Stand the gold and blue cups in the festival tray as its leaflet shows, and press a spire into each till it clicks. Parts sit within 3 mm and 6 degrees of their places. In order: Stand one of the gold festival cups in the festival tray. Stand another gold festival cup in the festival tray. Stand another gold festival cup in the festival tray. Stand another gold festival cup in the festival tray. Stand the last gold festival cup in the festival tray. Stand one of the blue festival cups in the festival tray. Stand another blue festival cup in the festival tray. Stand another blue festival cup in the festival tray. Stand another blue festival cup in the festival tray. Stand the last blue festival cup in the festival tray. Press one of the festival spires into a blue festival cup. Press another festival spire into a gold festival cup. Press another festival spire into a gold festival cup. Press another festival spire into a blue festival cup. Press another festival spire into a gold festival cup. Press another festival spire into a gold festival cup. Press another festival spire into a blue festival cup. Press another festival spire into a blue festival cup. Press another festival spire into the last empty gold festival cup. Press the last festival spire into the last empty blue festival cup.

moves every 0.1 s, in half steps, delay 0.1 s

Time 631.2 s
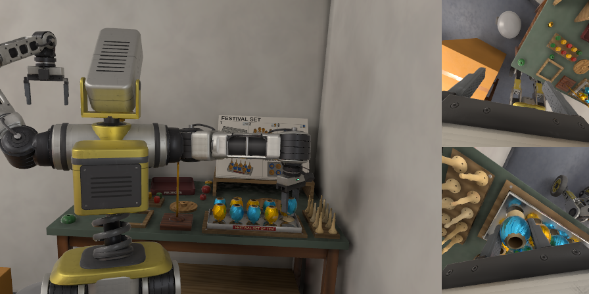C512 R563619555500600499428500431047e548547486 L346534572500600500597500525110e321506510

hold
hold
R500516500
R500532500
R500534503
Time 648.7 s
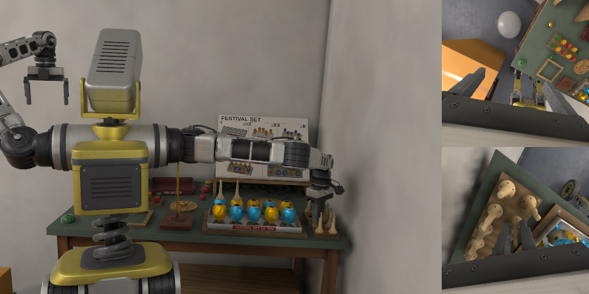C512 R590628558500600500428500431010e552555499 L346534572500600500597500525110e321506510

hold
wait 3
R496476499
R490450503
R476430505
R458422509e495488476
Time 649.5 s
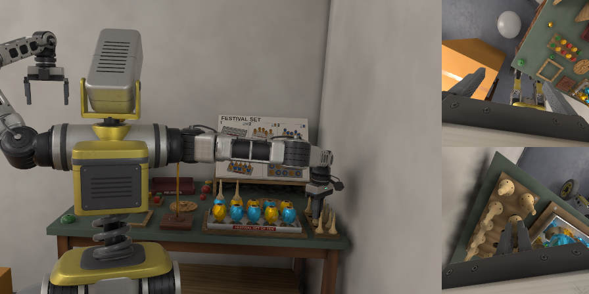C512 R588621558500600500428500431010e551552497 L346534572500600500597500525110e321506510

R442428515
R430442518
R419458520
R411468519e500498497
R409476520e500504500
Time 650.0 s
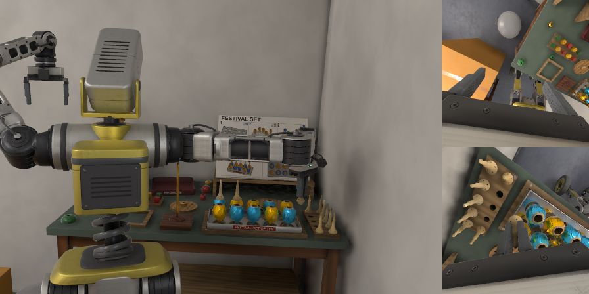C512 R569604562501600500428500431010e550549493 L346534572500600500597500525110e321506510

R409484523e501498508
R406490523e504500518
R407492521e505502524
R413496521e506502529
R421502519
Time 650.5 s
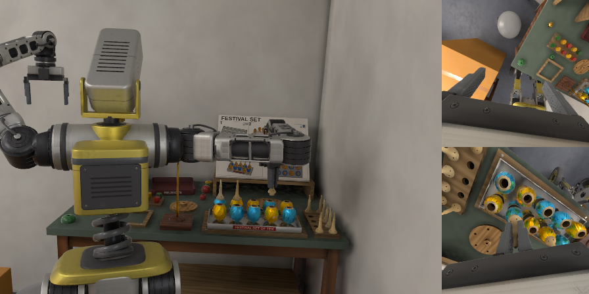C512 R546600568500600500428500431010e551549496 L346533573500600500597500525110e321506510

R442510515
R467518508
R486512502
R497504500
hold
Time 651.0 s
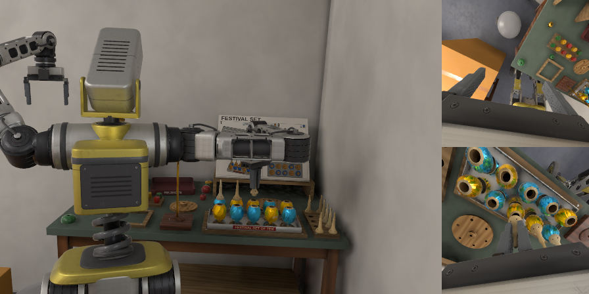C512 R533603571500600500428500431010e552549501 L346534572500600500597500525110e321506510

hold
R500514500
R498528499502500501500
R498528499
R500520500
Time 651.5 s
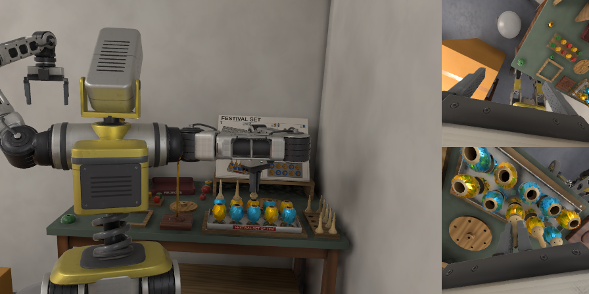C512 R533608571499600500428500431010e552549501 L346534572500600500597500525110e321506510

R500516500
R500516500
R500516500
R500516500
R500510500
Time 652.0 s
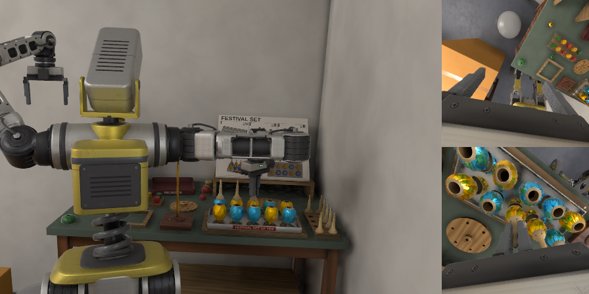C512 R533610571500600501428501431010e552549501 L345534572500600500597500525110e320506510

R501502498
hold
R500500500
hold
hold
R500498500500500500516
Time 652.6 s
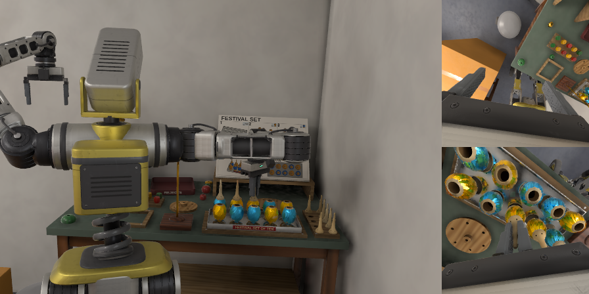C512 R533610571499600501428500431010e552549501 L346534572500600500597500525110e321506510

R500492500
R500472500e500510500
R501450498
R509428494
R521418485
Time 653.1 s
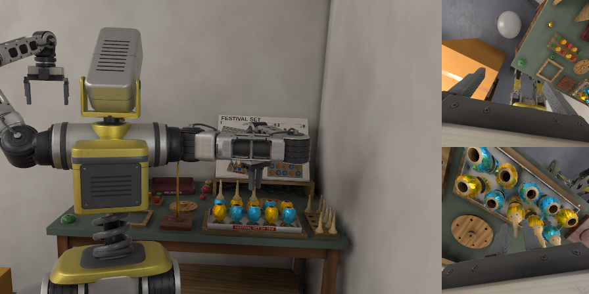C512 R534599570500600501428500431026e552550500 L346534573500600500597500525110e320506510

R548438471
R575468458e488484452
R591490457e487482451
R595500465498500499500
R600506479
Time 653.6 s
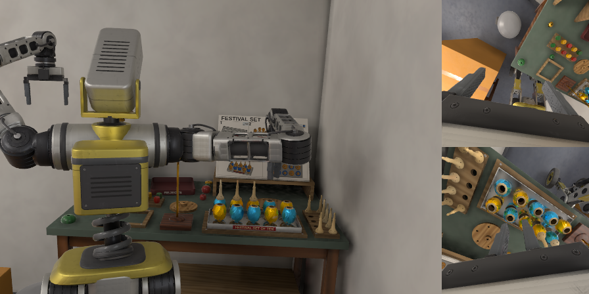C512 R554591561499600500428500431026e549547489 L346534572500600500597500525110e321506510

R602508496
R597512519e510504534
R588516542e515506563
R577520564e516506583
R566526576e512508595
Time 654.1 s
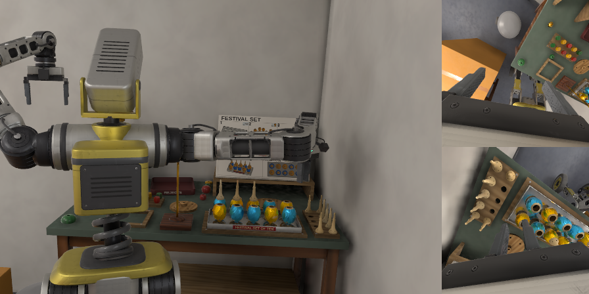C512 R579594568499600500428499431026e552547502 L346534572500600500597500525110e321506510

R551536582
R539546586
R530558581
R521572570
R511588550
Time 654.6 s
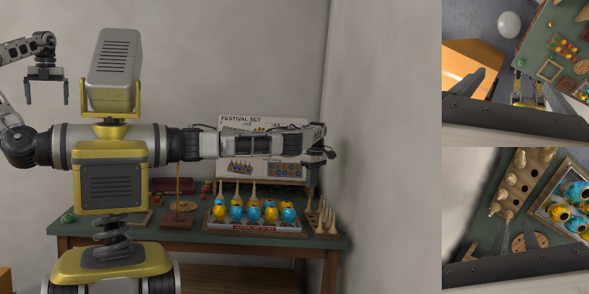C512 R590608588499600500428499431026e551551528 L346534573500600500597500525110e321506510

R506594529
R502582514
R499562504
R499536502
R499516502500500500474
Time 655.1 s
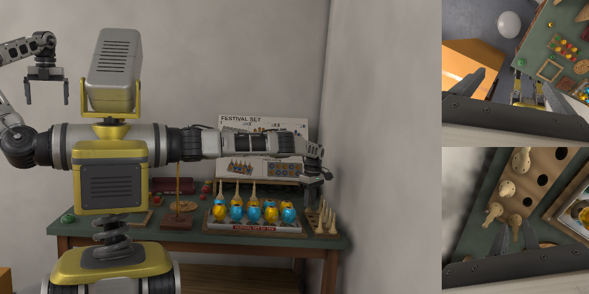C512 R591627592500600500428500431026e548555537 L346534572500600500597500525110e321506510

R500506500
R500504500
hold
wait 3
R497476500
R492448497
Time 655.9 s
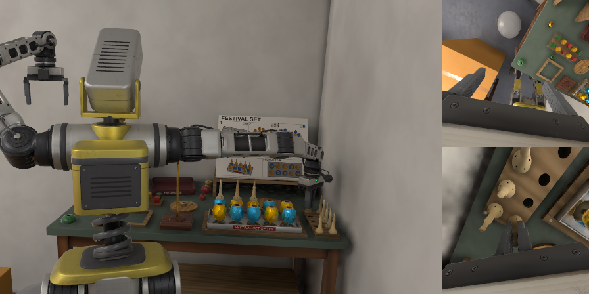C512 R591628592500600500428499431010e548554536 L346534572500600500597500525110e321506510

R481426489
R466418482
R449426475
R436438468e512490429
R426454463
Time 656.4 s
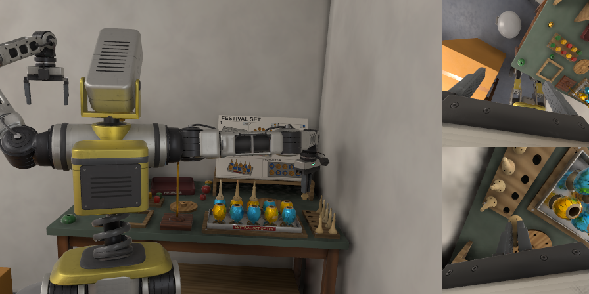C512 R581608588500600500428500431010e552549520 L346534572500600500597500525110e321506510

R419468458
R414478455
R413488456
R416496458
R423502463e496500462
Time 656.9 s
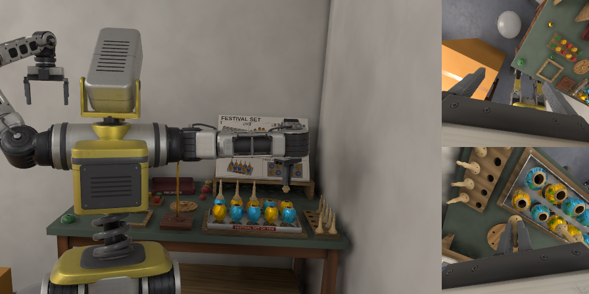C512 R559600576501600500428501431010e552546503 L346534572500600500597500525110e321506510

R443510473
R467518484
R486514492
hold
hold
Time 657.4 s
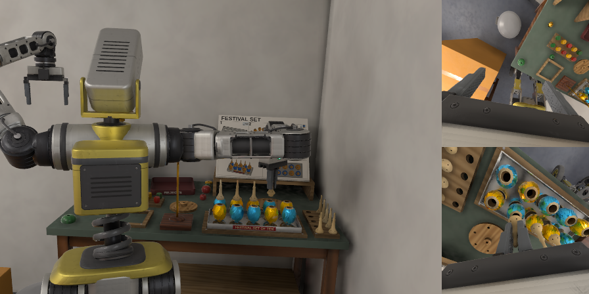C512 R548603571500600500428500431010e551546499 L346534572500600500597500525110e321506510

R499500502
R499502502
R500516500
R500528500
R498526499
R498520499
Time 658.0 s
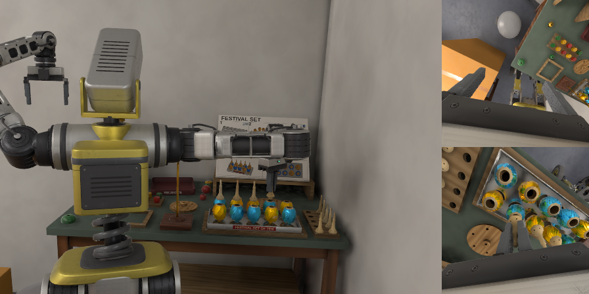C512 R548607571500600500428499431010e552546499 L346534572500600500597500525110e321506510

R500518500
R500516500
R500516500
R500520500
R500512500500500500500
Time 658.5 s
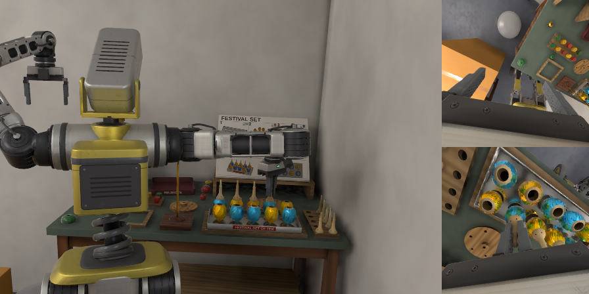C512 R548610571500600500428500431010e552546499 L345534572500600500597500525110e321506510

R500502500
R501500498
hold
hold
R500500500
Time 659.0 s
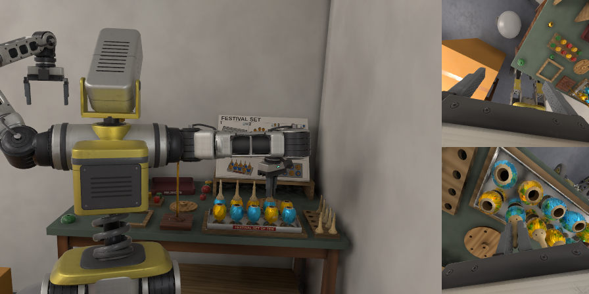C512 R548610571500600501428500431010e551546499 L346534572500600500597500525110e321506510

R500500500500500500516
R500498500
R500492500
R500470500e500508500
R504444498
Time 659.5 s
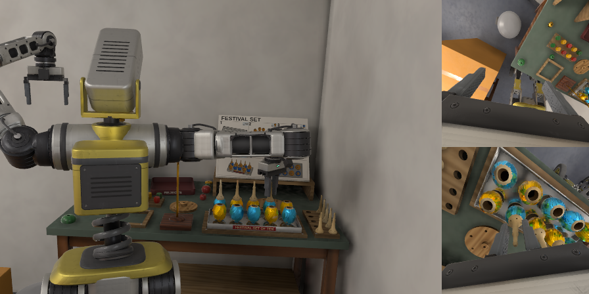C512 R548607571500600500428500431026e551547498 L346534573500600500597500525110e321506510

R513424492
R527422483
R556452467
R582488453e492500464
R591510447e490502463
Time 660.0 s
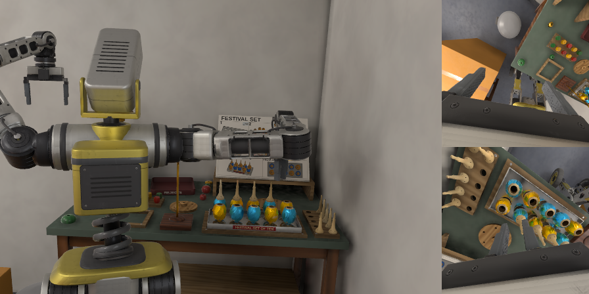C512 R560592564500600501428500431026e550546492 L346534572500600500597500525110e321506510

R592518446e491502468
R588528448498500499500e494504478
R583544452e496512485
R572562459
R560576465
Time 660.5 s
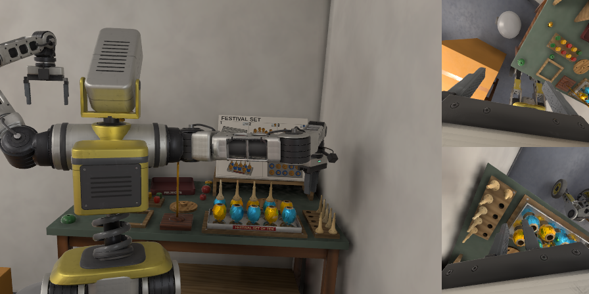C512 R582601551499600500428500431026e549547487 L346534572500600500597500525110e321506510

R539590477
R521598488e505528506
R508584496e501528508
R503562500e503520510
R500536500
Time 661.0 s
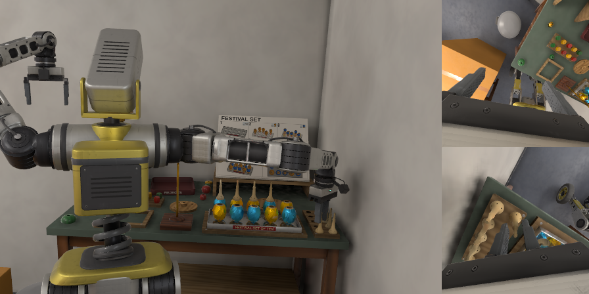C512 R589626546500600500428500431026e549554489 L346534572500600500597500525110e321506510

R500516500500500500474
R500506500
hold
hold
R497476500
R495448504
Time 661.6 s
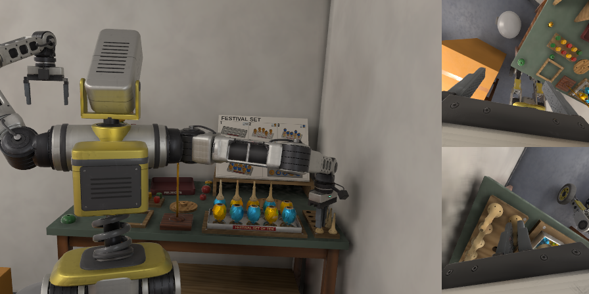C512 R589627546500600500428500431010e549554489 L346534572500600500597500525110e321506510

R487426511
R477416521e498478496
R462420534e500486503
R451432546e503490512
R441452556500500500500
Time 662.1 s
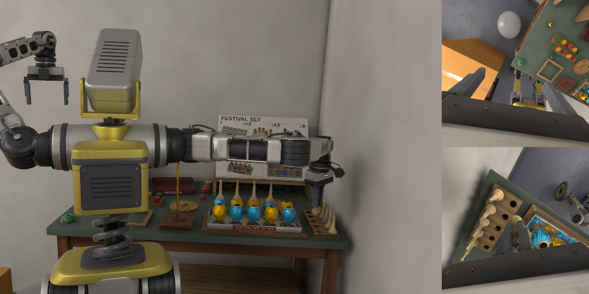C512 R583607552500600500428500431010e549549489 L346534572500600500597500525110e321506510

R435468562
R435482562
R439496557
R455510541
R475516524
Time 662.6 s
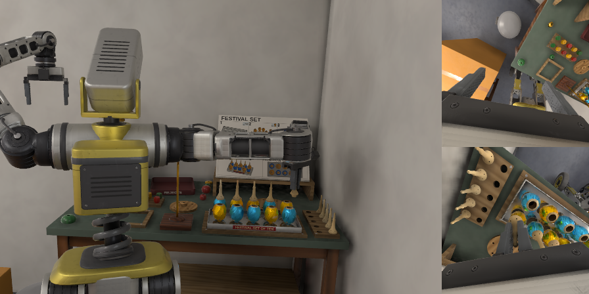C512 R566601568500600500428500431010e551547498 L346534573500600500597500525110e321506510

R490512510
R496504502
hold
hold
R502514501e500508500
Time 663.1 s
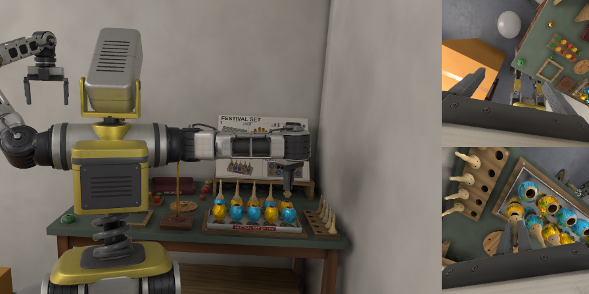C512 R564603570500600500428500431010e552547499 L346534572500600500597500525110e321506510

R503528500e500508500
R503528500e500504500
R500520500e500500500
R500516500e500500500
R500516500e502506501
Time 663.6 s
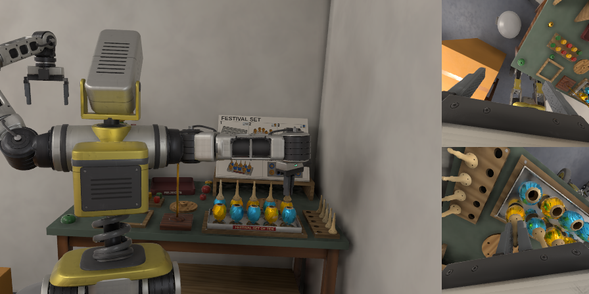C512 R564609570500600500428500431010e552548499 L346534572500600500597500525110e321507511

R500516500e500502500
R500518500e500498503
R500510500e500502500
R501502498
hold
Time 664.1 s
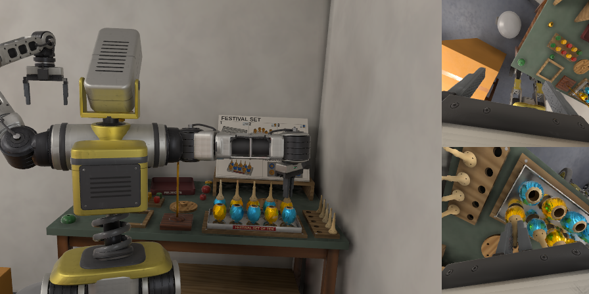C512 R564610570500600500428501431010e552549499 L345534572500600500597500525110e321506510

R500500500
hold
hold
R500498500500500500516
R500494500
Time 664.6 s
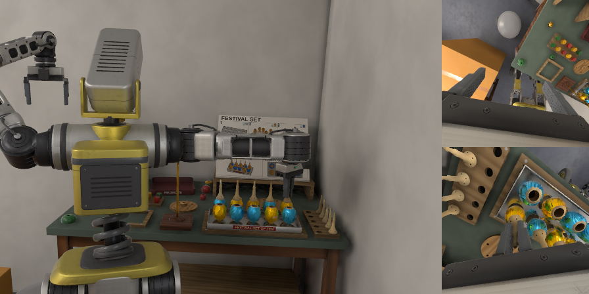C512 R564610570500600500428500431011e552549499 L346534572500600500597500525110e321506510

R500472500
R501448498
R508424496498502499500
R520412493498504499500e501498506
R549424484495510496500e502494514
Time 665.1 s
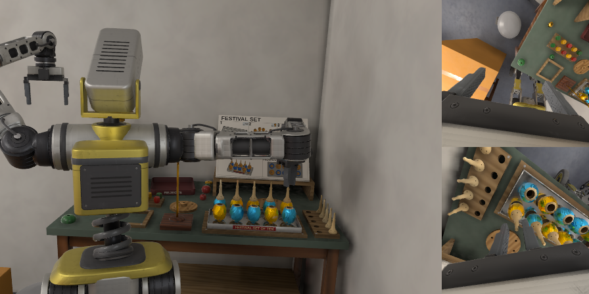C512 R566594569501600500427500432026e552547499 L346534572500600500597500525110e321506510

R576450474491516496500e499474512
R591484467489518495500
R595512465489518492500
R590540469490518490500
R579562474492516491500
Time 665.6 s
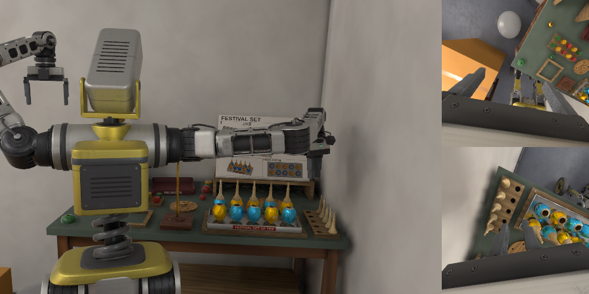C512 R589591561505599490416499445026e552543504 L346534572500600500597500525110e321506510

R561580478493512492500
R545594483495508496500
R531602488497506498500
R519602494e503526522
R511590498500502497500
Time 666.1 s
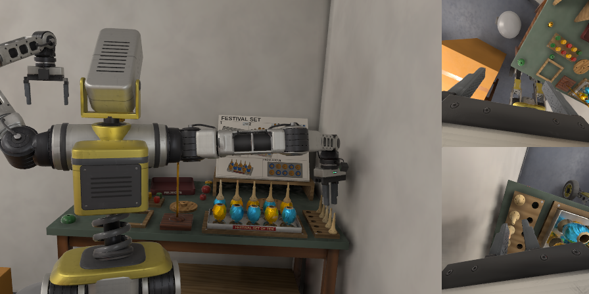C512 R601617557507599485412499452026e553548510 L346534573500600500597500525110e321506510

R506572499
R501544498
R500518500500500500474
R500506500
R500504500
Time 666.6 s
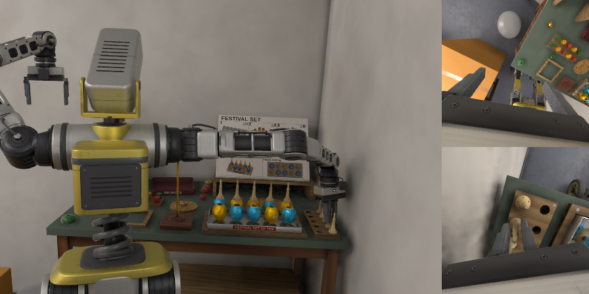C512 R602628557508598485412500452010e553550514 L346534572500600500597500525110e321506510

hold
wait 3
R498478499
R493452500
R476428499500502500500
R456418500500504500500e497482453
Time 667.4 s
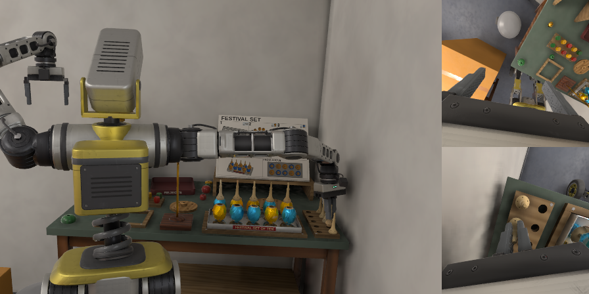C512 R600621557508598485412500453009e553547509 L346534573500600500597500525110e321506510

R434424499500504500500e495484446
R417438498500506500500
R405454497499508502500
R400466498499508502500
R397474499499508502500e492492470
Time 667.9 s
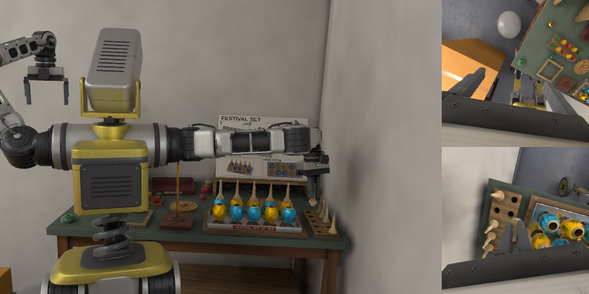C512 R579603557508598485410501457009e551542496 L346534572500600500597500525110e321506510

R395480498500508503500e495502476
R394486499500508503500
R394490499499510502500
R392494498499510502500
R391498500500508503500e503506510
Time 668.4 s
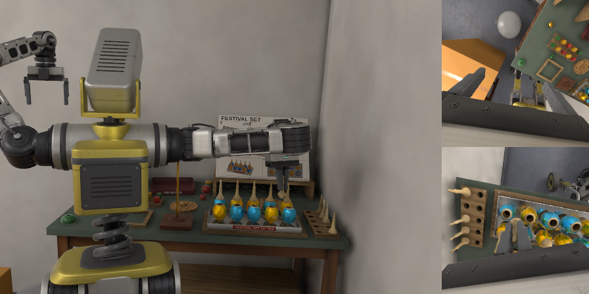C512 R551599556507598484406501465009e550541493 L346534572500600500597500525110e321506510

R391500500500508503500e506510519
R391500500499508502500e509506529
R392502498499508502500e508508543
R394506499499508502500e510512554
R397510499500508503500e507516565
